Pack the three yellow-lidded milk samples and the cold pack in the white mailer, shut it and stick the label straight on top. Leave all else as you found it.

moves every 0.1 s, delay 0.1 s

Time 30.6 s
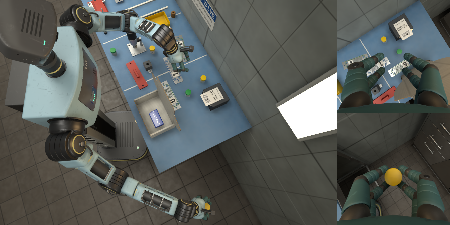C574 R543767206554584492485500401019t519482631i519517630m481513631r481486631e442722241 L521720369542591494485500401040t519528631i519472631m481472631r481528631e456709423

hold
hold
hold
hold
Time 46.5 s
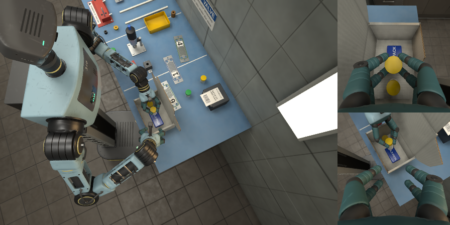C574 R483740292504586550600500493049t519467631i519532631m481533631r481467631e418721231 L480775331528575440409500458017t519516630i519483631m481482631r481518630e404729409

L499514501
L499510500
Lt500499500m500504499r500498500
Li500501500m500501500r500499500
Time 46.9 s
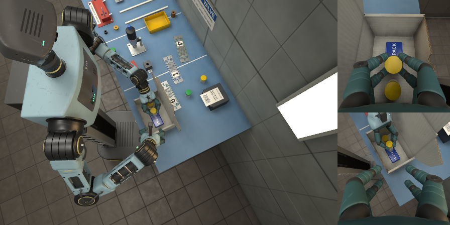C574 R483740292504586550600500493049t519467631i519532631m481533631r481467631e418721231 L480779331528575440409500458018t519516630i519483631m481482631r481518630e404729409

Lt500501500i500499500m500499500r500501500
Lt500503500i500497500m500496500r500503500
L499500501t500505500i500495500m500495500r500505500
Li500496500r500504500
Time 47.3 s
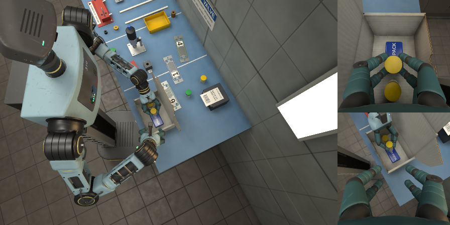C574 R483740292504586550600500493049t519467631i519532631m481533631r481467631e418721231 L480780331528575441409500458021t519519631i519481631m481480631r481520631e404729409

Lm500498500r500502500
hold
Lt500501500i500499500
Lt500501500r500501500
Lt500501500i500499500
Lt500501500
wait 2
R500500481 L499481500
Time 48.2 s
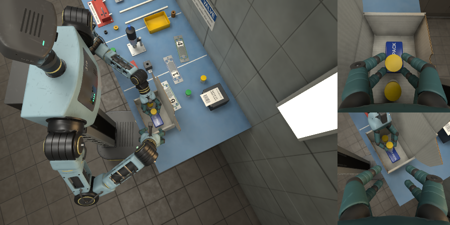C574 R483740292504586550600500493049t519467631i519532631m481533631r481467631e418721231 L480779331528575441409500458030t519523631i519477631m481477631r481523631e404729409

R500500461 L498463502500501500500t500501500i500499500m500499500r500501500
R500500444 L493450508500502500500
R500500439 L485451516501503500500t500501500i500498500m500498500r500501500
R500499438 L474464530501505499500t500501500i500499500r500501500
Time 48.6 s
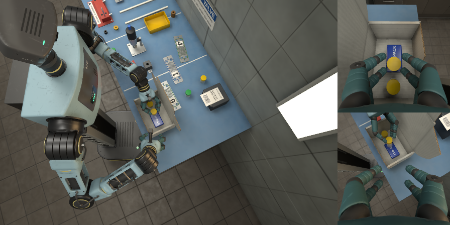C574 R483740281504586551600500493049t519467631i519532631m481533631r481467631e412718226 L479769332527576440409500459032t519524631i519476631m481476631r481524631e403728412

R500499441e485479480 L465479543501507499500t500502500i500498500m500498500r500502500
R500499458e490481483 L458491552501508499500
R499499477 L455497556502509499500t500502500i500498500m500498500r500502500e467447557
L456499557502509499500e471437556
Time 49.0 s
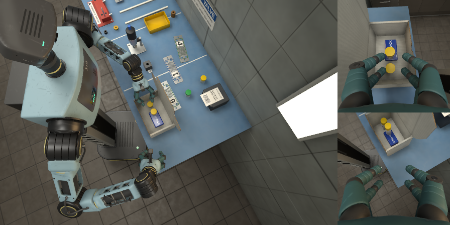C574 R483740263504586551600500493049t519467631i519532631m481533631r481467631e408712221 L469762345524576440406502465035t519526631i519474631m481474631r481526631e394716428

L460501559502508500500t500502500i500498500m500498500r500502500e478430553
L471503562e487429547
R500500500 L485506564502502500500e493438536
L506510562502496501500e501459523
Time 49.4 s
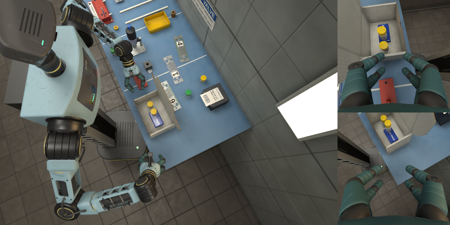C574 R483740262504586550600499493049t519467631i519532631m481533631r481467631e408712221 L457762365520577439404503472039t519528631i519473631m481473631r481527631e388695444

L525514558502491501500
L542516550501487502500
L553517542501484502500
L560515534501482502500
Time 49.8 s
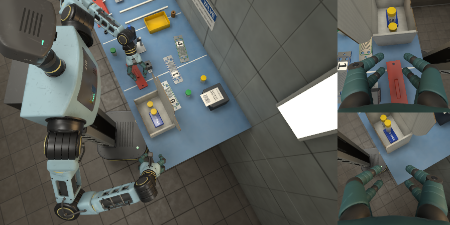C574 R483740262504586550600499493049t519467631i519532631m481533631r481467631e408712221 L465766383524578442407501464040t519528631i519472631m481472631r481528631e392692447

L563514528501481502500
L566511522502481502500
L568509517503480502500
L569506511504480503500
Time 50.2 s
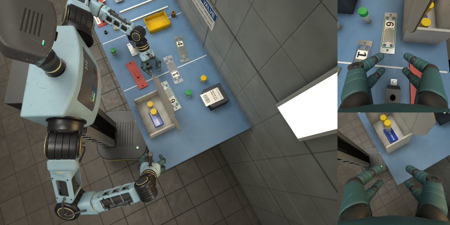C574 R483740262504586550600499493049t519467631i519532631m481533631r481467631e408712221 L486771391532579449416499446040t519528631i519472631m481472631r481528631e403702444

L570503506504479503500
L571499500505479504500
L571497495505478504500
L571494491506479505500
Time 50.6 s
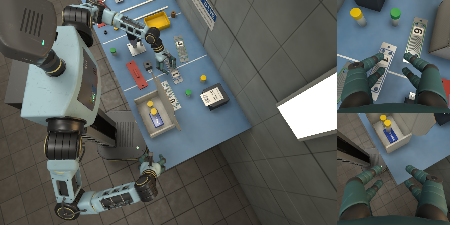C574 R483740262504587550600499493049t519467631i519532631m481533631r481467631e408712221 L509772393539583460430498429040t519528631i519472631m481472631r481528631e418714436

L570493488506479505500
L570491486506479506500
L568491486505479506500
L560491487504482505500
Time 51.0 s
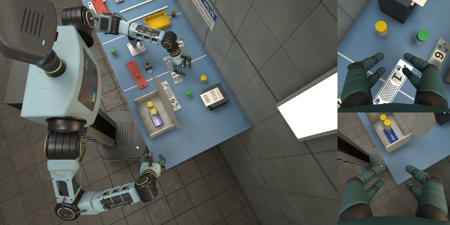C574 R483740262504587550600499493049t519467631i519532631m481533631r481467631e408712221 L532771390540588474448499415040t519528631i519472631m481472631r481528631e438720423

L548492489504485504500
L530494492
L514496496502495501500
hold
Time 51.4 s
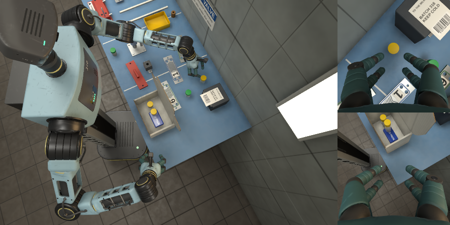C574 R483740262504586550600500493049t519467631i519532631m481533631r481467631e408712221 L547769387539591484462500408040t519528631i519472631m481472631r481528631e451718414

hold
L499500500
hold
L502506499
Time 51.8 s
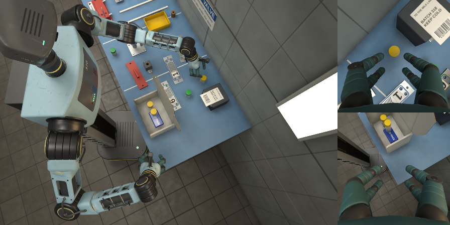C574 R483740262504586550600499493049t519467631i519532631m481533631r481467631e408712221 L547769386539591484463500407040t519528631i519472631m481472631r481528631e451718414

L506516498
L510525496
L512529495
L511527495
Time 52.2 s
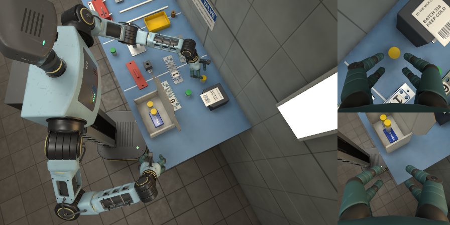C574 R483740262504586550600499493049t519467631i519532631m481533631r481467631e408712221 L550774386539591484463500407040t519528631i519472631m481472631r481528631e454718410

L509523496
L507519497
L507517498
L505513498
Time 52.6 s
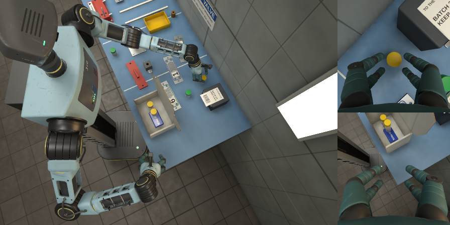C574 R483740262504586550600500493049t519467631i519532631m481533631r481467631e408712221 L553782384539591484463500407040t519528631i519472631m481472631r481528631e458717405

L503508499
hold
L499501501
Lt500495500i500505500m500505500r500496500
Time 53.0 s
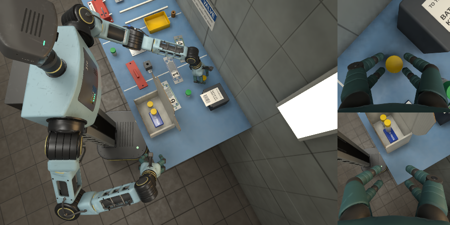C574 R483740262504586550600500493049t519467631i519532631m481533631r481467631e408712221 L554785384539591484463500407040t519528631i519472631m481472631r481528631e459716404

hold
Li500505500m500505500r500495500
Lt500495500i500505500m500505500r500496500
Li500505500m500505500r500496500
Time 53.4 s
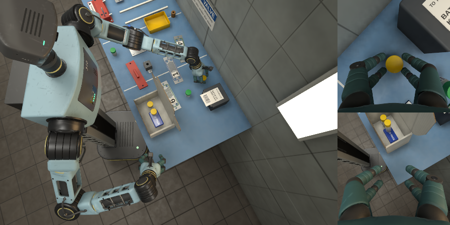C574 R483740262504586550600500493049t519467631i519532631m481533631r481467631e408712221 L554785384539591485463500407030t519523631i519477631m481477631r481523631e459716404

Lt500495500i500505500m500505500r500496500
Lt500495500i500505500m500505500r500496500
Lt500495500i500505500m500505500r500496500
Lt500495500i500505500m500505500r500496500
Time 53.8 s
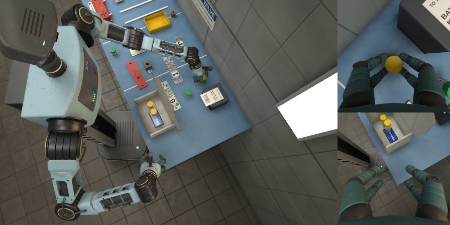C574 R483740262504586550600500493049t519467631i519532631m481533631r481467631e408712221 L554785384539591485463500407019t519517631i519482631m481483631r481519631e459716404

Lt500501500i500505500m500499500r500496500
Lt500501500i500500499m500499500r500499500
Lt500496499i500505498m500506498r500496499
L499496500i500505498
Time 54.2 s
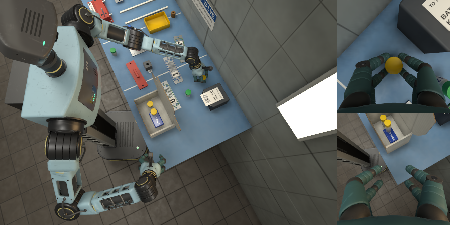C574 R483740262504586550600500493049t519467631i519532631m481533631r481467631e408712221 L554785384539591485463500407017t519517631i519484631m481483631r481517631e459716404

L498490500
L497479501r500495499
L495468502r500495498
L495459502
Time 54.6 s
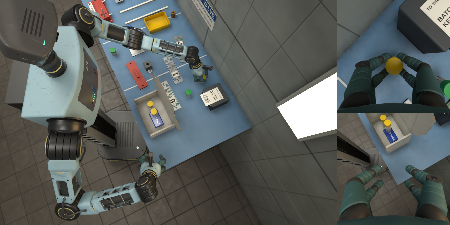C574 R483740262504586550600500493049t519467631i519532631m481533631r481467631e408712221 L554781384539591485463501407013t519515631i519486631m481485631r481516631e457717406

L494455503
L494462502e497496515
L496475502e499497511
hold
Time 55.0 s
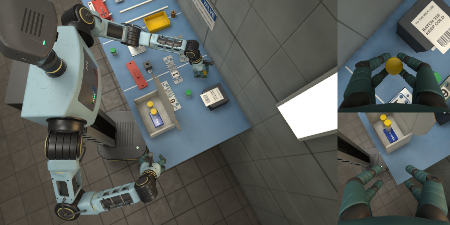C574 R483740262504586550600500493049t519467631i519532631m481533631r481467631e408712221 L552768384540590485463501407013t519515631i519486631m481485631r481516631e456716411

hold
hold
hold
L488482490499506500500
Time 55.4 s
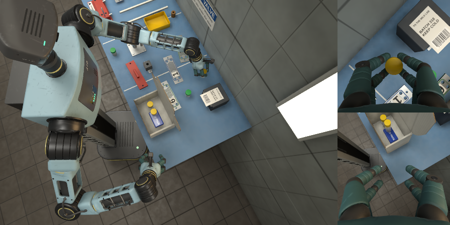C574 R483740262504586550600500493049t519467631i519532631m481533631r481467631e408712221 L552766384539591485463500407013t519515631i519486631m481485631r481516631e456716411

L478465479499511500500
L469450469499516499500
L466445466500518499500
L465444465500519500500
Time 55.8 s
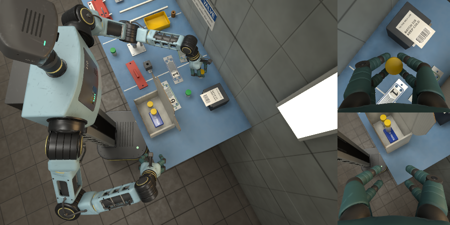C574 R483740262504586550600500493049t519467631i519532631m481533631r481467631e408712221 L545754376538590479450500413013t519515631i519486631m481485631r481516631e453717415

L466444465500519500500
L466444465499519500500
L466444465499519500500
L466444465499520500500
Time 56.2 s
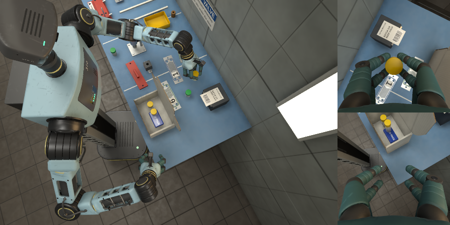C574 R483740262504586550600500493049t519467631i519532631m481533631r481467631e408712221 L534736365533590471434501425013t519515631i519486631m481485631r481516631e453715416

L466444465499520500500e517488496
L466444465499520500500e520485494
L465444464499519500500e524477500
L463447463499518500500e527470505
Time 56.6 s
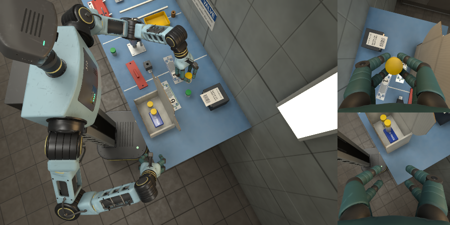C574 R483740262504586550600500493049t519467631i519532631m481533631r481467631e408712221 L523718354527589464419501441013t519515631i519486631m481485631r481516631e459711415

L460452461499517500500e528464509
L455462458499515500500e525465507
L451472455499513500500e522469502
L447485453499510501500e517479495
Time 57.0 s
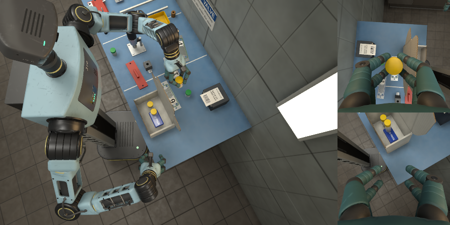C574 R483740262504586550600500493049t519467631i519532631m481533631r481467631e408712221 L509705340521589460410501455013t519515631i519486631m481485631r481516631e467700417

L445497453499507501500e513491486
L445511454
L447523456
L455538463
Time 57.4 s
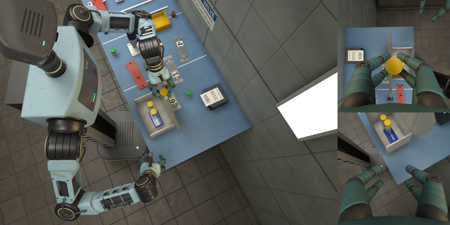C574 R483740262504586550600500493049t519467631i519532631m481533631r481467631e408712221 L492707326519589459408501461013t519515631i519486631m481485631r481516631e471700411

L464550471
L477561482500500501500
L488568491
L496572499501499501500
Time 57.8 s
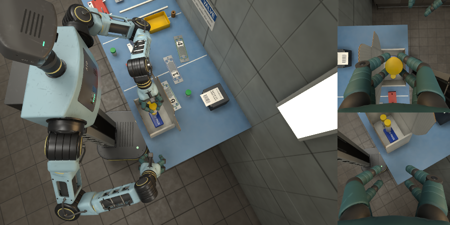C574 R483740262504586550600500493049t519467631i519532631m481533631r481467631e408712221 L483725318518589459408500460013t519515631i519486631m481485631r481516631e465708409

L501573503
L504573505501498501500
L505572506
L504564506501498500500
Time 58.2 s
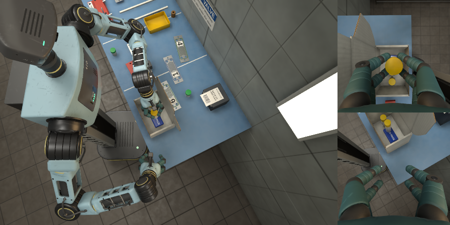C574 R483740262504586550600500493049t519467631i519532631m481533631r481467631e408712221 L484748318517590460409499459013t519515631i519486631m481485631r481516631e457714413

L503552505
L502533504
L501517503
hold
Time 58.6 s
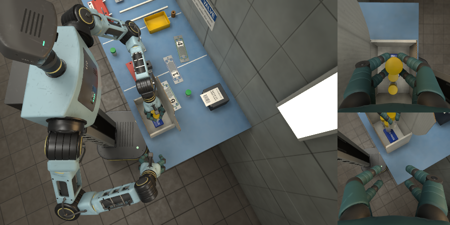C574 R483740262504586550600500493049t519467631i519532631m481533631r481467631e408712221 L485761319518590461409500458013t519515631i519486631m481485631r481516631e453717414

hold
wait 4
L499499502t499497499r500497499
hold
hold
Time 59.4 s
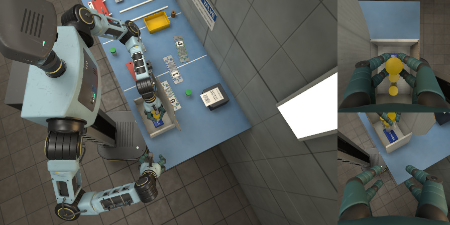C574 R483740262504586550600500493049t519467631i519532631m481533631r481467631e408712221 L486762319518590461409500458013t519515631i519486631m481485631r481516631e453717414

hold
L499512501
L499525500
L499535500
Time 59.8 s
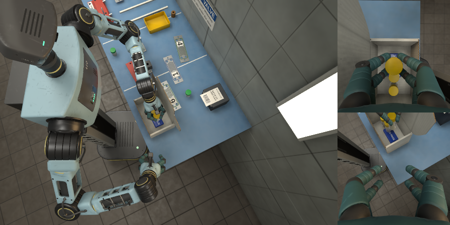C574 R483740262504586550600500493049t519467631i519532631m481533631r481467631e408712221 L486765319518590461409500458013t518514631i519486631m481485631r481516631e452718414

L499536500
L499530501
L498523501500500500500
L498517501
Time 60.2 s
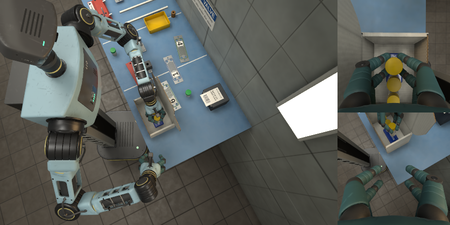C574 R483740262504586550600500493049t519467631i519532631m481533631r481467631e408712221 L486775319518590461409500458013t518514631i519486631m481485631r481516631e449720412

L499514501
L499509501
Lt500498499i500503499m500504499r500497499
Lt500499500i500501500m500501500r500499500
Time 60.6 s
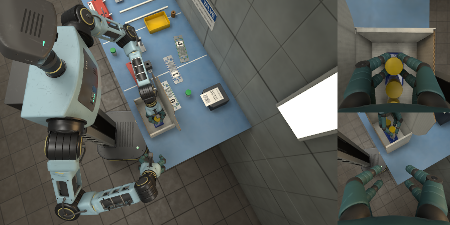C574 R483740262504586550600500493049t519467631i519532631m481533631r481467631e408712221 L486779319518591461409500458013t518514631i519486631m481485631r481516631e449721412

L499500501t500501500i500499500m500499500r500501500
Lt500503500i500497500m500497500r500503500
Lt500505500i500495500m500495500r500505500
Lt500509500i500491500m500492500r500509500
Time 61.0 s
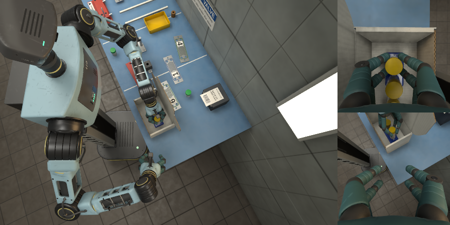C574 R483740262504586550600500493049t519467631i519532631m481533631r481467631e408712221 L486779319518590461409500458018t519517631i519483631m481482631r481519631e449721412

Lt500507500i500493500m500494500r500506500
Lt500504500r500502500
hold
hold
L499481501e506495503
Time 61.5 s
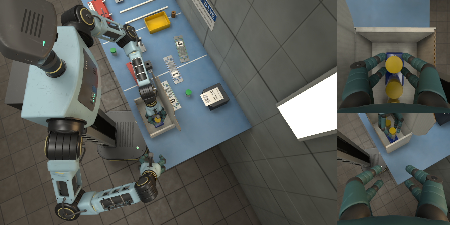C574 R483740262504586550600500493049t519467631i519532631m481533631r481467631e408712221 L486779319518590461409500458031t519524631i519476631m481476631r481523631e449721412

L499463501r500501500e510491505
L497447502e513488507
L495441503500501500500t500504500i500496500m500496500r500504500
L489437506501503500500
